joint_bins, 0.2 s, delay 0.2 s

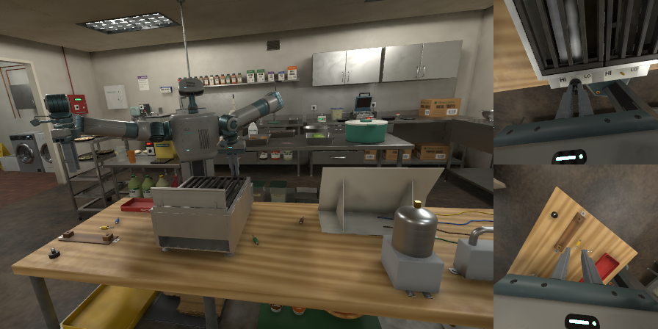R joints 123 68 -104 87 -79 107 -70, 553 -549 308, 0 0 -100, -100 1 0, 28. L joints 113 24 -112 97 -63 86 -144, 563 124 189, -19 11 -98, -48 -88 0, 11. Torso joints 655. Base. Camera 1675 -146 553, -92 28 -27, 30 95 -6

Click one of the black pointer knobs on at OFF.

128 128 128 128 128 128 128 55 126 128 127 129 126 126 129 0 128 128 128 128
